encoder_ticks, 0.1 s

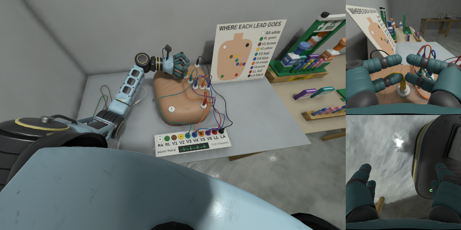R joints -43 7 0 58 -163 18 75, -51 -290 429, -5 0 -100, -6 100 0, 112, tips 19 -66 131, 19 66 131, -19 66 131, -19 -66 131. L joints 24 17 -6 82 95 -67 19, 587 101 965, 38 -92 -10, -93 -38 0, 6, tips 19 12 108, 19 -10 107, -19 -10 106, -19 11 107. Torso joints 677. Base. Head 20 62. Camera 113 22 1358, 44 16 -88, 33 -94 0
1557,2124,2051,2713,189,2258,2903,112,19,-66,131,19,66,131,-19,66,131,-19,-66,131,2319,2238,1983,2985,3132,1285,2260,6,19,12,108,19,-10,107,-19,-10,106,-19,11,107,677,0,0,2048,2270,2753

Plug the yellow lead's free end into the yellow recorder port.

1558,2123,2052,2713,189,2259,2903,112,19,-66,131,19,66,131,-19,66,131,-19,-66,131,2322,2239,1981,2984,3130,1286,2263,17,19,17,109,19,-17,109,-19,-21,110,-19,17,109,678,0,0,2048,2269,2753
